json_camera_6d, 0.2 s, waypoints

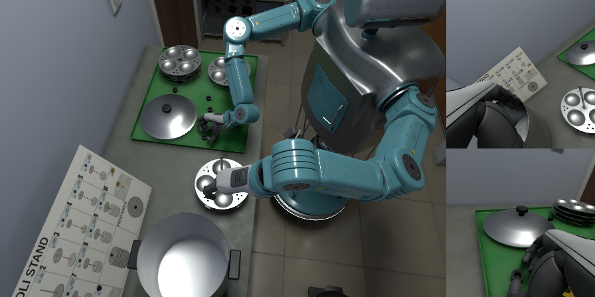R -75 -46 1166, -42 72 56, -59 -68 43, 19, tips 17 23 106, 17 70 108, 6 44 74. L 35 97 665, 14 44 89, 99 2 -17, 96, tips 15 12 123, 21 -106 124, 4 -106 125. Base. Camera 989, -2 -52 -86
{"right": {"position": [-0.075, -0.046, 1.166], "rotation": [-0.686, 0.153, -0.711, -0.594, -0.682, 0.427], "gripper": 0.019, "thumb": [0.017, 0.023, 0.106], "index": [0.017, 0.070, 0.108], "middle": [0.006, 0.044, 0.074]}, "left": {"position": [0.035, 0.097, 0.665], "rotation": [0.094, -0.897, 0.433, 0.986, 0.023, -0.167], "gripper": 0.096, "thumb": [0.015, 0.012, 0.123], "index": [0.021, -0.106, 0.124], "middle": [0.004, -0.106, 0.125]}, "base": [0.000, 0.000, 0.000]}

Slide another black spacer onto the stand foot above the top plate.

{"right": {"position": [-0.076, -0.040, 1.176], "rotation": [-0.684, 0.152, -0.714, -0.596, -0.680, 0.427], "gripper": 0.020, "thumb": [0.017, 0.023, 0.106], "index": [0.017, 0.071, 0.108], "middle": [0.006, 0.044, 0.074]}, "left": {"position": [0.035, 0.097, 0.665], "rotation": [0.094, -0.897, 0.432, 0.986, 0.023, -0.167], "gripper": 0.096, "thumb": [0.015, 0.012, 0.123], "index": [0.021, -0.106, 0.124], "middle": [0.004, -0.106, 0.125]}, "base": [0.000, 0.000, 0.000]}
